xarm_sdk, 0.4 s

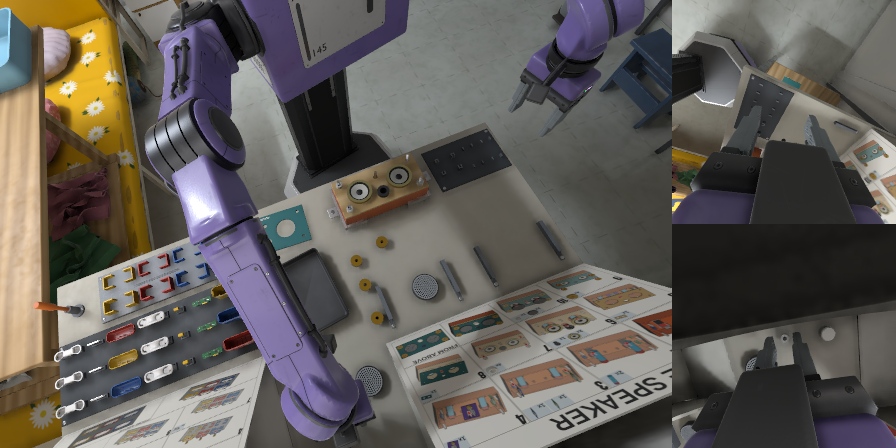R 710 -389 45, 30 -7 -95, -22 -98 0, 26. L 465 198 142, 0 0 -100, 100 5 0, 63. Base. Camera 643 -291 685, -36 11 -93, 54 83 -11
right.set_servo_cartesian([710.3, -389.5, 44.7, 179.9, -18.2, -12.4])
right.set_gripper_position(232)
left.set_servo_cartesian([465.3, 197.8, 141.5, -179.9, 0.0, 92.6])
left.set_gripper_position(569)
base.move(0.0, 0.0, 0.0)

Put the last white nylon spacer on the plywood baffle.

right.set_servo_cartesian([718.7, -390.8, 17.4, 179.9, -18.1, -12.4])
left.set_servo_cartesian([465.6, 197.9, 141.3, -179.9, 0.0, 92.6])
